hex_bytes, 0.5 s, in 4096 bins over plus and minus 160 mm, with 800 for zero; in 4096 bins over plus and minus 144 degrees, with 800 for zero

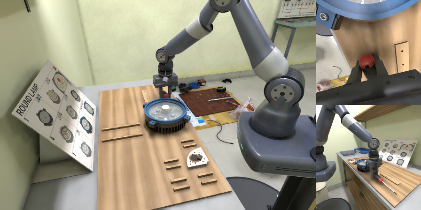R 24 512 905, -1 100 4, -97 0 -26, 32. Camera 545, -1 52 85, 100 2 0

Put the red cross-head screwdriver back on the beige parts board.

8187FE86080181D801C33
